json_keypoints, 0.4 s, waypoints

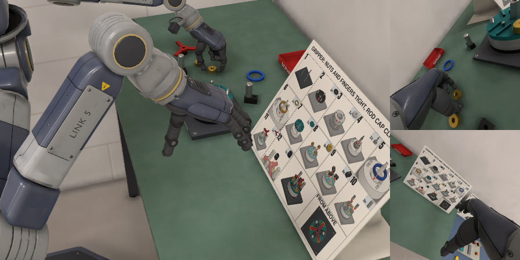R 375 -380 327, 0 0 -100, 100 0 0, 96, tips 15 -12 123, 21 106 124, 4 106 125, -13 107 122, -28 104 102. L 599 284 16, 0 0 -100, -87 50 0, 20, tips 15 -22 124, 15 -72 125, 6 -43 73, -10 -41 64, -21 -39 58. Base. Camera 199 -973 865, 20 74 -64, 96 -28 -2
{"right": {"points": [375.4, -379.5, 446.9, 317.2, -379.5, 327.1, 433.2, -379.5, 326.8], "thumb": [15.0, -12.1, 123.1], "index": [21.1, 105.7, 124.2], "middle": [4.0, 106.3, 125.3], "ring": [-12.5, 106.7, 121.6], "little": [-28.1, 104.4, 102.2]}, "left": {"points": [598.4, 284.6, 135.6, 581.2, 294.2, 15.5, 616.0, 274.1, 15.7], "thumb": [14.6, -22.2, 124.0], "index": [15.1, -71.7, 125.1], "middle": [6.0, -43.2, 73.2], "ring": [-10.2, -40.9, 64.0], "little": [-21.4, -39.3, 57.8]}, "base": [0.0, 0.0, 0.000]}

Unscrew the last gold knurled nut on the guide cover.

{"right": {"points": [375.4, -379.4, 447.0, 317.1, -379.3, 327.1, 433.1, -379.3, 326.9], "thumb": [14.9, -12.0, 123.1]}, "left": {"points": [598.0, 284.7, 149.9, 580.9, 294.3, 29.9, 615.6, 274.3, 30.0], "thumb": [14.8, -22.0, 124.1], "index": [15.0, -71.3, 125.0], "middle": [5.9, -43.4, 73.8], "ring": [-10.2, -40.8, 66.3], "little": [-21.2, -39.3, 58.7]}}
